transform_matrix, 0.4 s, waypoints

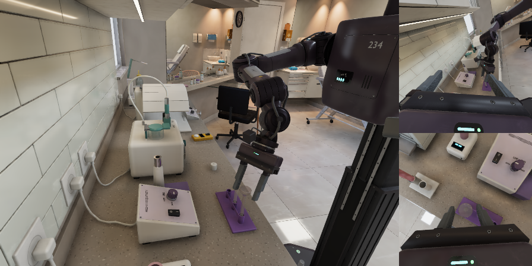R 478 94 121, 37 24 -90, 55 -84 0, 52. L 423 354 394, 44 -88 -21, -84 -32 -43, 110. Camera 719 525 494, -21 -89 -40, -98 21 4
right matrix: 0.752 0.546 0.369 0.478 0.492 -0.838 0.237 0.094 0.439 0.004 -0.899 0.121; gripper: 0.052
left matrix: -0.314 -0.843 0.436 0.423 -0.363 -0.318 -0.876 0.354 0.877 -0.434 -0.206 0.394; gripper: 0.110

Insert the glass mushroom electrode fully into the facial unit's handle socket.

right matrix: 0.748 0.551 0.370 0.485 0.491 -0.834 0.250 0.098 0.446 -0.005 -0.895 0.107
left matrix: -0.316 -0.843 0.436 0.423 -0.364 -0.317 -0.876 0.353 0.876 -0.435 -0.206 0.395
